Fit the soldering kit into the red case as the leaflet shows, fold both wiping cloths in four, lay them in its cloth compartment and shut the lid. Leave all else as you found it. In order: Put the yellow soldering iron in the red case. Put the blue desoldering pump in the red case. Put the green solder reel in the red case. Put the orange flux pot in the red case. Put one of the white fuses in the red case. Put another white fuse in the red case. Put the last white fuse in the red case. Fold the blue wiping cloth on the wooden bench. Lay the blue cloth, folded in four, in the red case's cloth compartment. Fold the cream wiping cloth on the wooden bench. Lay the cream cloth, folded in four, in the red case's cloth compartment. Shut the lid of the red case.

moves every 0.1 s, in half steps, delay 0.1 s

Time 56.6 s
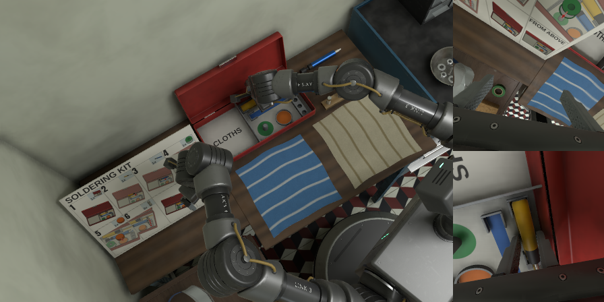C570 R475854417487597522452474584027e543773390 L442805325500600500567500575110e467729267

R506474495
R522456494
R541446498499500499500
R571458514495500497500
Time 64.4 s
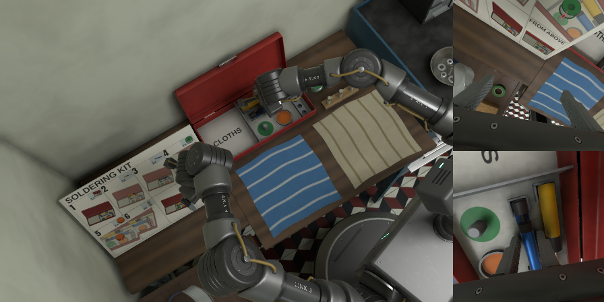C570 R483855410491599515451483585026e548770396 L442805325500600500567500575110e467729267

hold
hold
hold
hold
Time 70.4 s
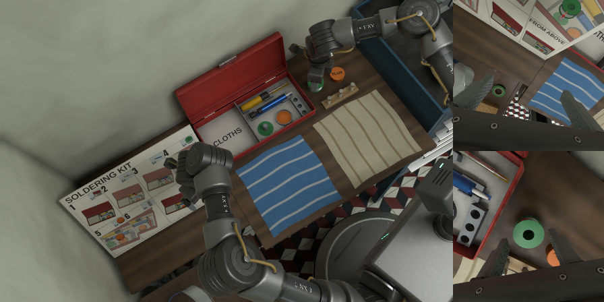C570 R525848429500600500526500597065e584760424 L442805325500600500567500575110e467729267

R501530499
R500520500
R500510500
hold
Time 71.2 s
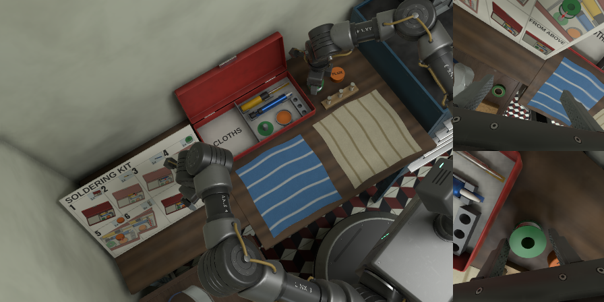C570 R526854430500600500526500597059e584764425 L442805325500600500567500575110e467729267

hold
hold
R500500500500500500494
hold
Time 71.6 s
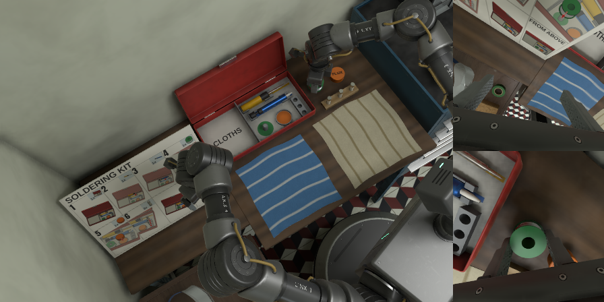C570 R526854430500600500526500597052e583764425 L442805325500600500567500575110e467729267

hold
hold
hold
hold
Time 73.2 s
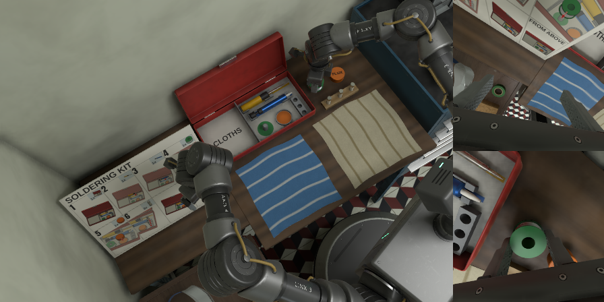C570 R525852430500600500526500597052e584763425 L442805325500600500567500575110e467729267

R484436482
R458442462e462456464
R435460442e438462448
R420480432e424480442
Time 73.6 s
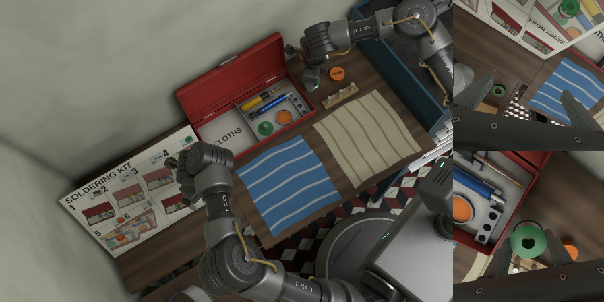C570 R517841422500600500526500597052e577755418 L442805325500600500567500575110e467729267

R416492427
R418498429
R419498427
R418498426
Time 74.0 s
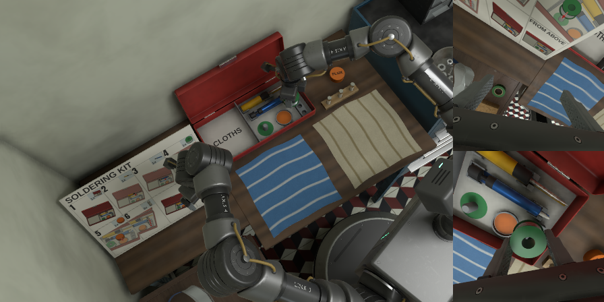C570 R499840407500600500526500597052e560756404 L442805325500600500567500575110e467729267

R421500429
R427502436
R441506448
R464512468
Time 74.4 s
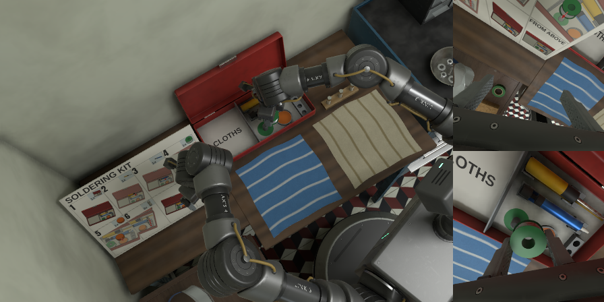C570 R484841393500600500526500596052e546760388 L442805325500600500567500575110e467729267

R483514483
R493508495
hold
hold
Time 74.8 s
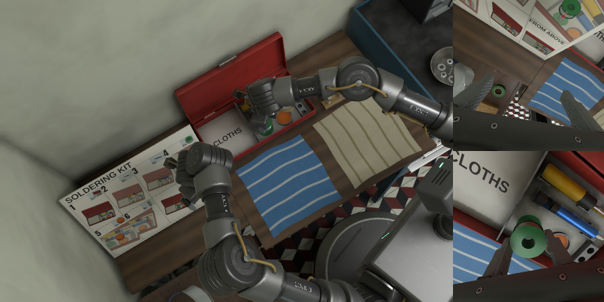C570 R481844391500600500526500597052e543763384 L442805325500600500567500575110e467729267

hold
hold
R503498500
hold
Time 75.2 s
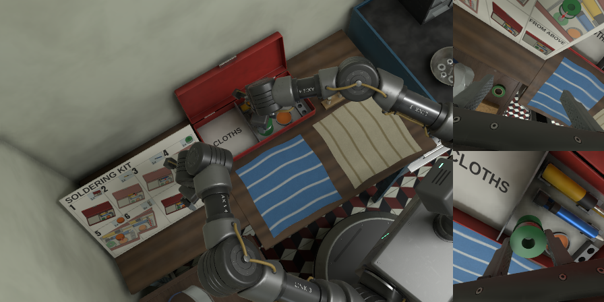C570 R481844391500600500526500597052e543763385 L442805325500600500567500575110e467729267

hold
hold
hold
hold
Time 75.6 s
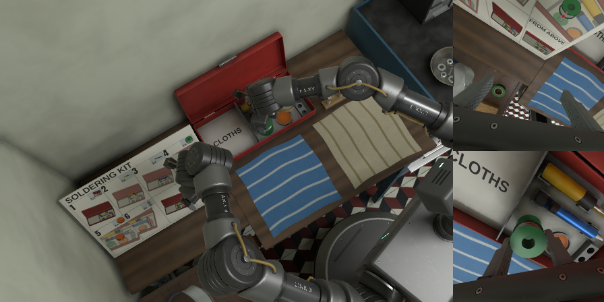C570 R481844391500600500526500597052e543763385 L442805325500600500567500575110e467729267

hold
hold
hold
hold
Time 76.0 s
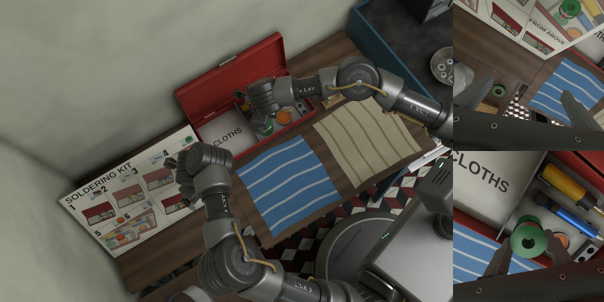C570 R481844391500600500526500597052e543763385 L442805325500600500567500575110e467729267

hold
hold
hold
hold
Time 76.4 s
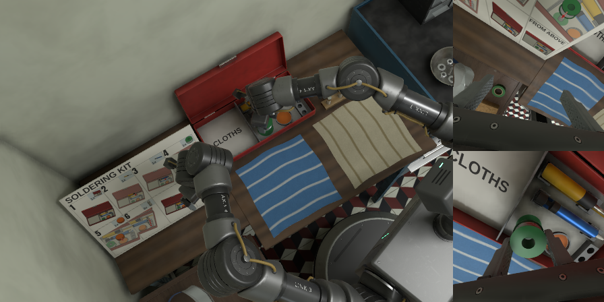C570 R482844391500600500526500597052e543763385 L442805325500600500567500575110e467729267

hold
R500506500
R503518500
R503528500
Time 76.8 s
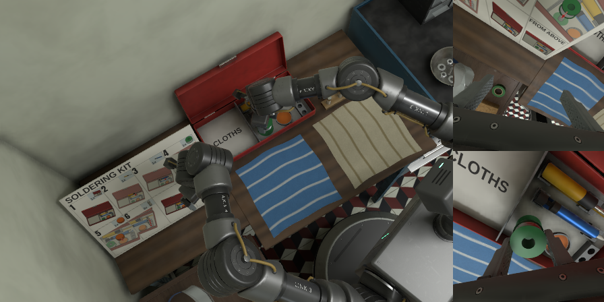C570 R482846391500600500526500597052e543764385 L442805325500600500567500575110e467729267

R501530501
R500528500
R500522500
R500510500
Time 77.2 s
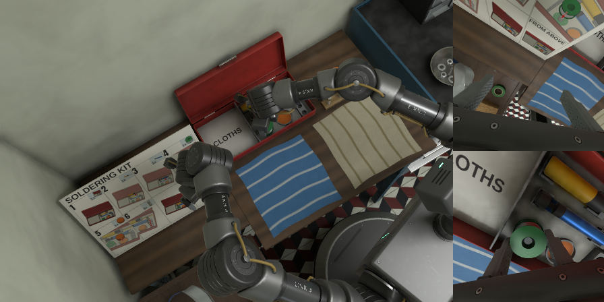C570 R482852391500600500526500597052e543768386 L442805325500600500567500575110e467729267

hold
hold
hold
hold
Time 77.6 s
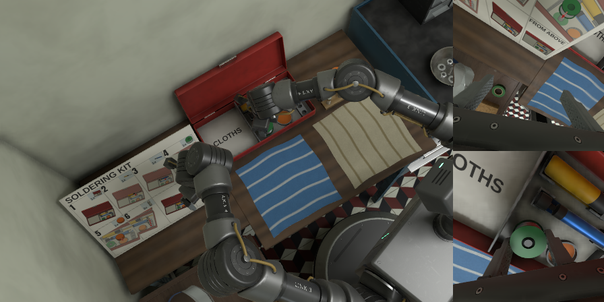C570 R482852391500600500526500597052e543768386 L442805325500600500567500575110e467729267

hold
hold
hold
hold
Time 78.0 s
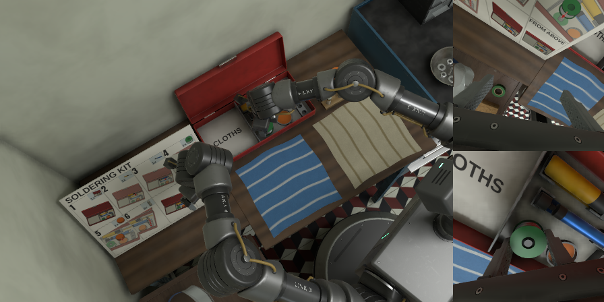C570 R482852391500600500526500597052e543768386 L442805325500600500567500575110e467729267

hold
hold
hold
R501500499500500500510
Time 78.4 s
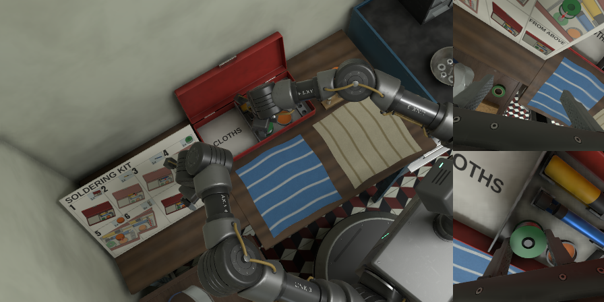C570 R482852391500600500526500597052e543768386 L442805325500600500567500575110e467729267

R501500499500500500508
hold
hold
hold
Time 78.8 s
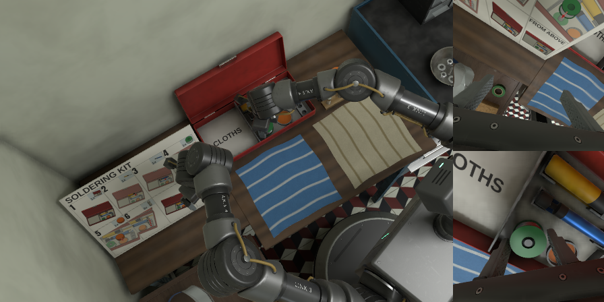C570 R482852391500600500526500597060e543768387 L442805325500600500567500575110e467729267

hold
hold
hold
hold
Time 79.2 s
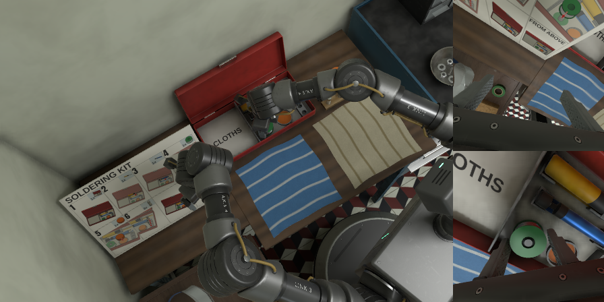C570 R482852391500600500526500597060e543768387 L442805325500600500567500575110e467729267

hold
hold
hold
hold
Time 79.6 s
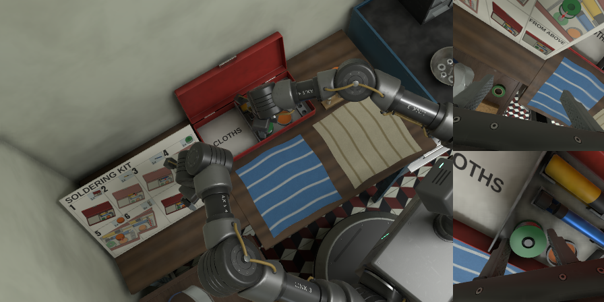C570 R482852391500600500526500597060e543768387 L442805325500600500567500575110e467729267

hold
hold
R500488500
R503474503
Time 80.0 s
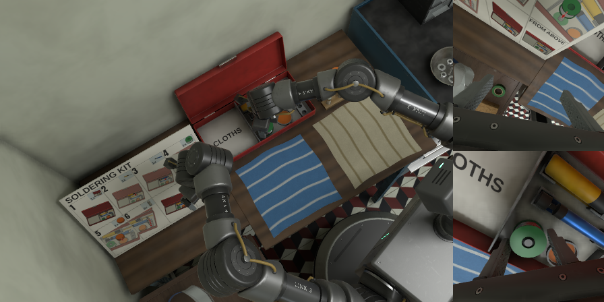C570 R482852391500600500526500597060e543768386 L442805325500600500567500575110e467729267

R518454514500502500500
R537444526500504500500
R564452545500504500500
R584470561500506500500
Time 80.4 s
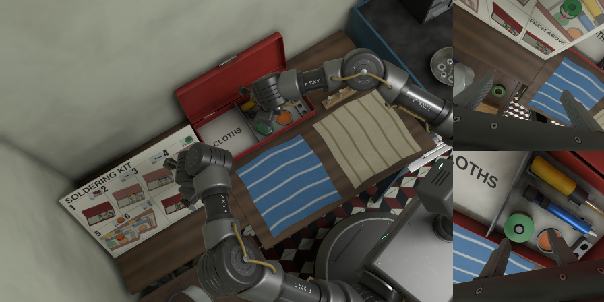C570 R489842397500600500528500596060e551759395 L442805325500600500567500575110e467729267

R594488569500508500500
R595498571499508499500
R597498569499508499500e585486571
R595498568500508500500e588486563
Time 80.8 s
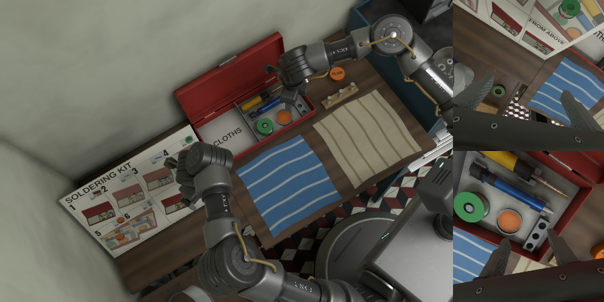C570 R509840412500600500534500594060e569755413 L442805325500600500567500575110e467729267

R595498568500508500500
R597500569500508500500
R597502569499508499500
R591504566500506497500
